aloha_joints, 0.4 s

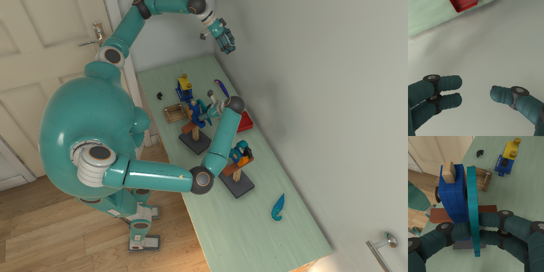R joints 82 25 -49 81 104 -84 30, 416 108 228, -40 55 -73, 80 60 1, 3, tips 0 -11 128, 12 9 130, -12 9 130. L joints 73 89 -33 108 -93 71 121, 557 315 393, 62 -20 -75, 23 97 -7, 31, tips 0 25 130, 12 -23 131, -12 -23 130. Torso joints 458. Base. Camera 326 -771 1249, 6 59 -80, 99 -10 -1
[1.276, 1.547, -0.574, 1.893, -1.622, 1.236, 2.107, 0.24, 0.000, 0.025, 0.130, 0.012, -0.023, 0.131, -0.012, -0.023, 0.130, 1.432, 0.443, -0.848, 1.422, 1.817, -1.469, 0.527, 0.02, 0.000, -0.011, 0.128, 0.012, 0.009, 0.130, -0.012, 0.009, 0.130, 0.458, 0.000, 0.000, 0.000]

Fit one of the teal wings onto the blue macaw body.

[1.276, 1.547, -0.574, 1.893, -1.622, 1.236, 2.106, 0.25, 0.000, 0.025, 0.130, 0.012, -0.023, 0.131, -0.012, -0.023, 0.130, 1.423, 0.444, -0.848, 1.439, 1.814, -1.470, 0.506, 0.00, 0.000, -0.002, 0.123, 0.012, 0.001, 0.126, -0.012, 0.001, 0.126, 0.458, 0.000, 0.000, 0.000]
